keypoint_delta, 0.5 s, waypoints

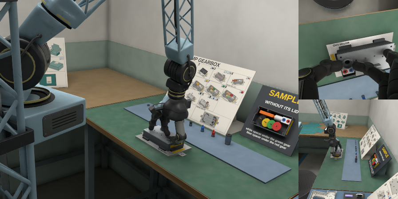R 106 528 1141, -4 99 17, -44 -17 88, 20, tips 0 -24 158, 30 95 176, 0 19 161, -30 94 176. Camera 579, 2 32 95, 100 -5 0

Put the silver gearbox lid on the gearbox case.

R500501500505501492496498508t500495500i500506498m500505500r500506498
